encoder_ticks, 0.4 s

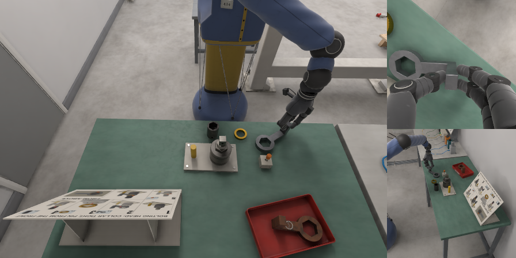R joints 117 -7 -123 78 -59 32 51, 808 222 921, 2 0 -100, -58 82 -1, 15, tips 0 -19 176, 15 18 178, -15 18 177. Torso joints 593. Base. Camera 1331 -135 1634, -56 -6 -83, -7 100 -2
3375,1964,651,2932,1372,2412,2630,15,0,-19,176,15,18,178,-15,18,177,593,0,0,2048

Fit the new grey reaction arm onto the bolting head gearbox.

3431,1999,608,3057,1460,2410,2347,0,0,11,161,15,-6,168,-15,-5,167,595,0,0,2048
